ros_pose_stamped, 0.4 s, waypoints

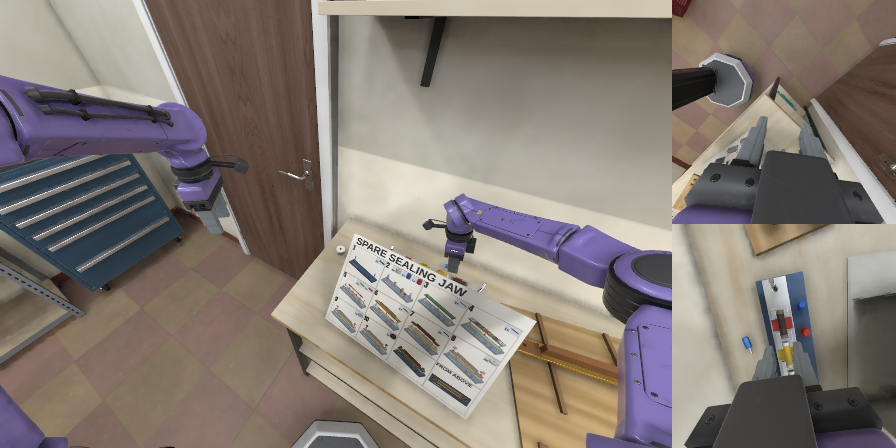R 576 -350 122, -12 -21 -97, -88 47 0, 26. L 510 300 347, 0 0 -100, 99 14 0, 46. Base. Camera 133 4 708, 72 3 -69, 5 -100 0
right_pose: {position: {x: 0.5756, y: -0.3504, z: 0.1222}, orientation: {x: 0.509, y: -0.852, z: 0.063, w: 0.106}}
right_gripper: {position: 0.0261}
left_pose: {position: {x: 0.5102, y: 0.3003, z: 0.3466}, orientation: {x: -0.654, y: -0.756, z: 0.000, w: 0.001}}
left_gripper: {position: 0.0465}
base: {forward: 0.0000, left: 0.0000, turn_left: 0.000}

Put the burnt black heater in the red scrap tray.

right_pose: {position: {x: 0.5549, y: -0.3888, z: 0.0950}, orientation: {x: 0.508, y: -0.852, z: 0.062, w: 0.107}}
left_pose: {position: {x: 0.5098, y: 0.3001, z: 0.3461}, orientation: {x: -0.657, y: -0.754, z: 0.000, w: 0.001}}
